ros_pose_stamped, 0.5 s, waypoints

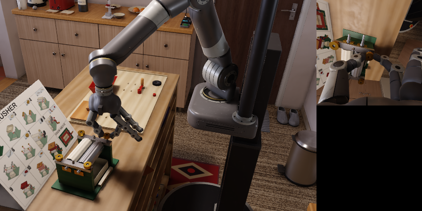R 430 364 160, 0 1 -100, -99 -14 0, 19, tips 0 -22 175, 30 121 160, 0 20 177, -30 126 156. Base. Camera 37 1229 877, 19 -82 -53, -97 -25 4
pose: {position: {x: 0.4297, y: 0.3635, z: 0.1604}, orientation: {x: -0.755, y: 0.655, z: 0.002, w: 0.002}}
gripper: {position: 0.0187}
thumb: {thumb_x: 0.0000, thumb_y: -0.0218, thumb_z: 0.1751}
index: {index_x: 0.0303, index_y: 0.1208, index_z: 0.1605}
middle: {middle_x: 0.0000, middle_y: 0.0202, middle_z: 0.1774}
ring: {ring_x: -0.0303, ring_y: 0.1258, ring_z: 0.1559}
base: {forward: 0.0000, left: 0.0000, turn_left: 0.000}

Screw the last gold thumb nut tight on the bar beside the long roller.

pose: {position: {x: 0.4297, y: 0.3640, z: 0.1479}, orientation: {x: -0.786, y: 0.618, z: 0.002, w: 0.002}}
gripper: {position: 0.0042}
thumb: {thumb_x: 0.0000, thumb_y: -0.0042, thumb_z: 0.1684}
index: {index_x: 0.0303, index_y: 0.1251, index_z: 0.1567}
middle: {middle_x: 0.0000, middle_y: -0.0087, middle_z: 0.1645}
ring: {ring_x: -0.0303, ring_y: 0.1257, ring_z: 0.1560}
